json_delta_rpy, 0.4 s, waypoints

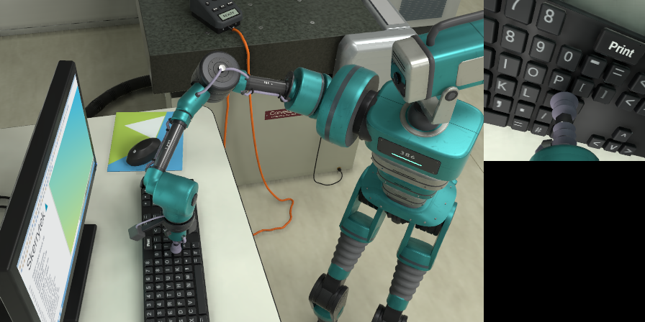R 479 -354 20, 5 -6 -100, -28 -96 5, 40. Camera 1048 135 1054, -61 -35 -71, -53 85 3

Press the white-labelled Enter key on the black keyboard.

{"arm": {"position": {"x": 0.3, "y": -0.3, "z": -6.5}}}
